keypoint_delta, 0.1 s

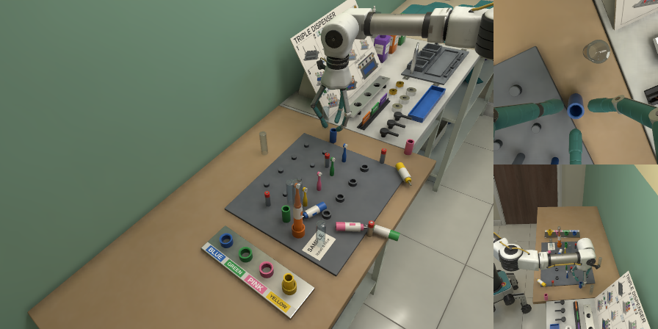R 193 692 911, 0 100 0, 100 0 -8, 33, tips 0 -23 200, 20 11 199, -20 11 199. Base. Camera 1610, -8 67 74, 99 11 0

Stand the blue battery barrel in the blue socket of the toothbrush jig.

R501518498495500500504500499t500500500i500500499m500500499 B500500500
